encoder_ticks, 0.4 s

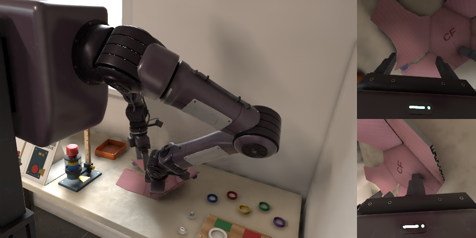R joints 50 53 -109 110 -1 -40 -12, 394 -120 15, 49 26 -84, -73 -40 -55, 0. L joints 81 12 -121 80 -47 0 -59, 464 2 44, 1 -18 -98, -61 -78 14, 91. Torso joints 756. Base. Camera -348 -552 641, 83 42 -38, 48 -87 9
2614,2651,806,3301,2037,1593,1913,0,2974,2183,675,2953,1513,2052,1381,91,756,0,0,2048

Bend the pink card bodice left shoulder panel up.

2609,2640,805,3283,2034,1601,1917,0,2984,2152,681,2920,1473,2111,1373,90,755,0,0,2048
